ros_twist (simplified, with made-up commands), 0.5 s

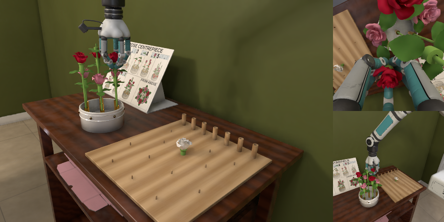R 579 290 243, -1 3 -100, 96 28 0, 12, tips 0 -14 146, 13 -4 146, 8 11 146, -8 11 146, -13 -4 146. Base. Camera 135 -471 418, 63 69 -37, 75 -66 3

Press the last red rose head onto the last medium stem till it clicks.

twist: {linear: {x: 0.003, y: 0.000, z: -0.002}, angular: {x: 0.00, y: 0.00, z: 0.00}}
gripper: {position: 0.011}
thumb: {thumb_x: 0.000, thumb_y: -0.004, thumb_z: 0.003}
index: {index_x: 0.006, index_y: -0.001, index_z: 0.002}
middle: {middle_x: 0.003, middle_y: 0.002, middle_z: 0.002}
ring: {ring_x: -0.004, ring_y: 0.002, ring_z: 0.003}
little: {little_x: -0.005, little_y: -0.003, little_z: 0.003}
cmd_vel: {linear: {x: 0.000, y: 0.000}, angular: {z: 0.000}}
